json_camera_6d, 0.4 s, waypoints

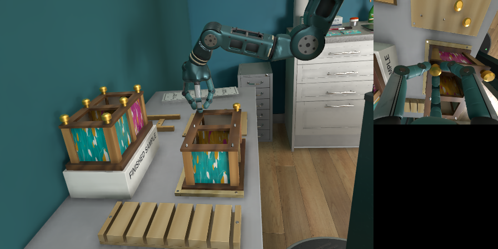R 45 -62 1043, 12 91 40, 83 13 -54, 25, tips 0 -21 153, 17 10 153, -19 11 152. Base. Camera 525, -11 -91 -40
{"arm": {"position": [0.045, -0.062, 1.043], "rotation": [0.538, -0.401, 0.742, 0.835, 0.127, -0.536], "gripper": 0.025, "thumb": [0.000, -0.021, 0.153], "index": [0.017, 0.010, 0.153], "middle": [-0.019, 0.011, 0.152]}, "base": [0.000, 0.000, 0.000]}

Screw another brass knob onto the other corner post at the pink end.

{"arm": {"position": [0.045, -0.063, 1.043], "rotation": [0.947, -0.220, 0.234, 0.301, 0.355, -0.885], "gripper": 0.004, "thumb": [0.000, -0.002, 0.143], "index": [-0.006, -0.004, 0.138], "middle": [0.007, -0.004, 0.138]}, "base": [0.000, 0.000, 0.001]}
